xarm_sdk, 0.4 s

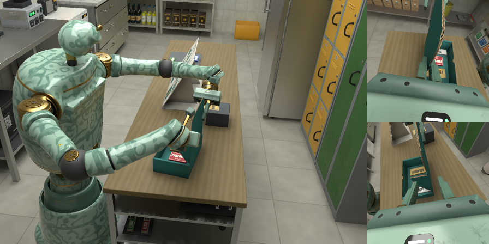R 602 -112 190, 4 80 -61, 100 -3 3, 50. L 607 92 170, -5 -82 -57, -100 7 -1, 7. Base. Camera 808 -1067 858, -20 83 -52, 97 25 4
right.set_servo_cartesian([601.8, -112.0, 189.9, 177.4, -52.7, 90.4])
right.set_gripper_position(384)
left.set_servo_cartesian([607.2, 92.5, 169.8, -179.4, -55.0, -94.3])
left.set_gripper_position(55)
base.move(0.0, 0.0, 0.0)

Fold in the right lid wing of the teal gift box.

right.set_servo_cartesian([568.1, -134.8, 240.4, 175.5, -36.0, 90.3])
right.set_gripper_position(693)
left.set_servo_cartesian([586.0, 93.5, 165.8, -159.5, -52.8, -110.4])
left.set_gripper_position(58)
base.move(0.0, -0.1, 0.0)
